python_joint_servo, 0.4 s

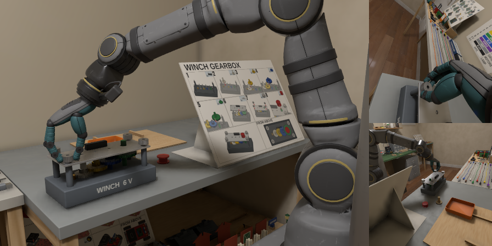R joints -23 9 5 100 26 40 -45, 446 267 100, 0 0 -100, 55 84 0, 15, tips 11 25 104, 20 53 105, 6 54 105. Torso joints 386. Base. Camera -160 508 290, 73 -65 -20, -67 -75 -1
arm.servo_j([-0.394, 0.162, 0.081, 1.750, 0.454, 0.706, -0.789])
arm.gripper.move(0.015)
arm.move_thumb(0.011, 0.025, 0.104)
arm.move_index(0.020, 0.053, 0.105)
arm.move_middle(0.006, 0.054, 0.105)
torso.move(0.386)
base.move(0.000, 0.000, 0.000)

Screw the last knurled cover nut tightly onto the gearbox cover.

arm.servo_j([-0.510, 0.110, 0.033, 1.812, 0.168, 0.584, -0.273])
arm.gripper.move(0.001)
arm.move_thumb(0.015, 0.037, 0.101)
arm.move_index(0.019, 0.049, 0.103)
arm.move_middle(0.005, 0.046, 0.102)
